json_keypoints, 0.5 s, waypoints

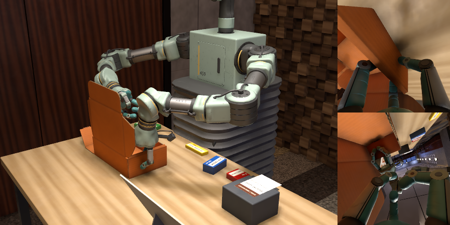R 461 -23 159, 5 93 -36, -61 31 73, 10, tips 0 0 147, 17 9 108, -16 10 108. L 531 119 41, 6 -25 -97, -1 97 -25, 15, tips 0 19 144, 12 -9 142, -9 -7 142. Base. Camera 1166 1147 657, -56 -76 -34, -80 60 -1
{"right": {"points": [455.4, -134.9, 201.7, 470.0, -27.7, 147.8, 452.0, -18.4, 169.4], "thumb": [0.0, 0.2, 146.9], "index": [16.6, 9.3, 108.2], "middle": [-16.5, 9.7, 108.3]}, "left": {"points": [523.5, 149.1, 157.3, 530.5, 136.1, 37.0, 530.9, 102.6, 45.6], "thumb": [0.0, 19.0, 144.0], "index": [12.1, -9.1, 141.7], "middle": [-9.3, -7.3, 142.0]}, "base": [0.0, 0.0, 0.000]}

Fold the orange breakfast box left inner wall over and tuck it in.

{"right": {"points": [447.3, -119.3, 208.2, 468.6, -13.7, 153.4, 442.9, -6.1, 166.2], "thumb": [0.0, 0.1, 146.9], "index": [16.5, 9.9, 108.6], "middle": [-16.6, 9.7, 108.2]}, "left": {"points": [523.4, 148.9, 153.2, 530.1, 128.3, 34.8, 530.4, 108.9, 39.9], "thumb": [-1.0, 12.3, 141.6], "index": [11.1, -9.2, 141.7], "middle": [-6.5, 3.6, 138.2]}, "base": [-0.1, 0.0, 0.000]}
